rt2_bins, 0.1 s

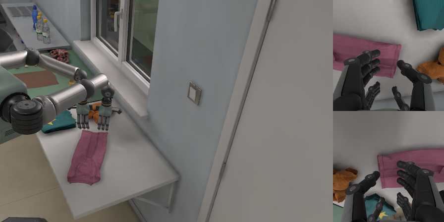R 638 -27 851, -10 1 -99, -73 -68 7, 39, tips 0 -29 145, 23 27 146, 0 28 146, -23 27 147. L 562 55 850, 1 -11 -99, 73 68 -7, 39, tips 0 29 145, 23 -27 147, 0 -28 147, -23 -27 147. Base. Camera -410 -1227 2049, 68 49 -55, 64 -75 12

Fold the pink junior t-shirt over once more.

0 128 128 122 128 128 128 174 128 128 128 128 128 128 128 128 128 128 128 128 128 128 122 128 128 128 176 128 128 128 128 128 128 128 128 128 128 128 128 128 128 128
